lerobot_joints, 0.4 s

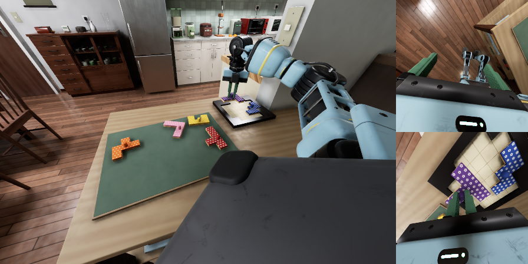R joints 132 87 -84 74 -92 103 -125, 416 -677 86, 0 2 -100, -93 -37 -1, 14. L joints 157 53 -75 116 -51 115 -105, 361 246 287, 0 0 -100, 0 -100 0, 110. Torso joints 285. Base. Head -55 42. Camera 198 -69 392, 43 -61 -67, -82 -57 0
{"right_j1.pos": 132.1, "right_j2.pos": 87.1, "right_j3.pos": -84.4, "right_j4.pos": 74.3, "right_j5.pos": -92.3, "right_j6.pos": 102.5, "right_j7.pos": -124.9, "right_grip.pos": 12, "left_j1.pos": 157.2, "left_j2.pos": 53.0, "left_j3.pos": -74.9, "left_j4.pos": 116.0, "left_j5.pos": -50.9, "left_j6.pos": 115.3, "left_j7.pos": -105.0, "left_grip.pos": 100, "t1.pos": 284.6, "forward.pos": 0.0, "left.pos": 0.0, "turn_left.pos": 0.0, "pan.pos": -55.1, "tilt.pos": 41.9}

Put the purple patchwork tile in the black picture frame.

{"right_j1.pos": 130.3, "right_j2.pos": 86.7, "right_j3.pos": -85.0, "right_j4.pos": 71.7, "right_j5.pos": -92.4, "right_j6.pos": 99.7, "right_j7.pos": -126.3, "right_grip.pos": 0, "left_j1.pos": 157.2, "left_j2.pos": 53.0, "left_j3.pos": -74.9, "left_j4.pos": 116.0, "left_j5.pos": -50.9, "left_j6.pos": 115.3, "left_j7.pos": -105.0, "left_grip.pos": 100, "t1.pos": 284.6, "forward.pos": -0.1, "left.pos": -0.1, "turn_left.pos": 0.0, "pan.pos": -55.0, "tilt.pos": 41.9}
